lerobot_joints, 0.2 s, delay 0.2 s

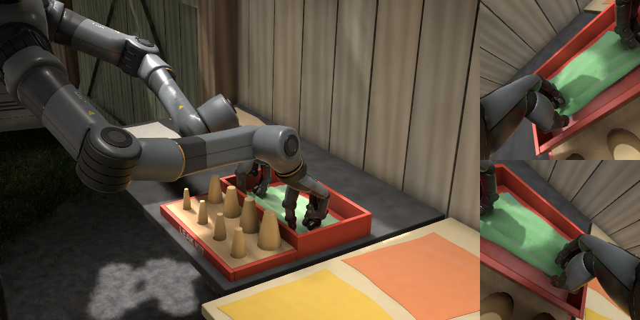R joints 28 64 -40 96 56 -54 22, 605 -335 41, -13 -3 -99, 97 22 -14, 24, tips 17 27 124, 25 67 124, 6 66 124, -13 41 66. L joints 68 7 -84 75 39 -83 101, 554 -145 37, -13 -1 -99, -96 -23 12, 23, tips 17 -27 124, 25 -67 124, 6 -67 124, -13 -40 66. Torso joints 666. Base. Camera 113 -1460 722, 27 87 -40, 95 -30 0
{"right_j1.pos": 27.6, "right_j2.pos": 63.7, "right_j3.pos": -40.3, "right_j4.pos": 96.3, "right_j5.pos": 56.3, "right_j6.pos": -53.9, "right_j7.pos": 21.9, "right_grip.pos": 25, "right_thumb_x.pos": 16.8, "right_thumb_y.pos": 26.6, "right_thumb_z.pos": 123.5, "right_index_x.pos": 25.4, "right_index_y.pos": 67.0, "right_index_z.pos": 124.1, "right_middle_x.pos": 5.6, "right_middle_y.pos": 66.5, "right_middle_z.pos": 124.3, "right_ring_x.pos": -13.2, "right_ring_y.pos": 40.7, "right_ring_z.pos": 66.3, "left_j1.pos": 68.3, "left_j2.pos": 7.2, "left_j3.pos": -83.5, "left_j4.pos": 74.8, "left_j5.pos": 39.0, "left_j6.pos": -82.5, "left_j7.pos": 101.3, "left_grip.pos": 24, "left_thumb_x.pos": 16.7, "left_thumb_y.pos": -27.1, "left_thumb_z.pos": 123.6, "left_index_x.pos": 25.3, "left_index_y.pos": -66.7, "left_index_z.pos": 124.3, "left_middle_x.pos": 5.6, "left_middle_y.pos": -66.9, "left_middle_z.pos": 124.2, "left_ring_x.pos": -13.1, "left_ring_y.pos": -40.2, "left_ring_z.pos": 66.4, "t1.pos": 665.6, "forward.pos": 0.0, "left.pos": 0.0, "turn_left.pos": 0.0}

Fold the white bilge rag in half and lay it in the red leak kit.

{"right_j1.pos": 27.4, "right_j2.pos": 66.3, "right_j3.pos": -38.5, "right_j4.pos": 99.5, "right_j5.pos": 58.1, "right_j6.pos": -55.9, "right_j7.pos": 22.5, "right_grip.pos": 25, "right_thumb_x.pos": 16.7, "right_thumb_y.pos": 26.8, "right_thumb_z.pos": 123.3, "right_index_x.pos": 25.5, "right_index_y.pos": 67.1, "right_index_z.pos": 124.1, "right_middle_x.pos": 5.6, "right_middle_y.pos": 66.6, "right_middle_z.pos": 124.3, "right_ring_x.pos": -13.5, "right_ring_y.pos": 40.1, "right_ring_z.pos": 65.8, "left_j1.pos": 69.3, "left_j2.pos": 8.2, "left_j3.pos": -81.6, "left_j4.pos": 78.0, "left_j5.pos": 39.6, "left_j6.pos": -85.5, "left_j7.pos": 101.1, "left_grip.pos": 24, "left_thumb_x.pos": 16.6, "left_thumb_y.pos": -27.3, "left_thumb_z.pos": 123.5, "left_index_x.pos": 25.7, "left_index_y.pos": -66.8, "left_index_z.pos": 124.3, "left_middle_x.pos": 5.6, "left_middle_y.pos": -67.0, "left_middle_z.pos": 124.2, "left_ring_x.pos": -13.2, "left_ring_y.pos": -40.0, "left_ring_z.pos": 66.4, "t1.pos": 665.6, "forward.pos": 0.0, "left.pos": 0.0, "turn_left.pos": 0.0}
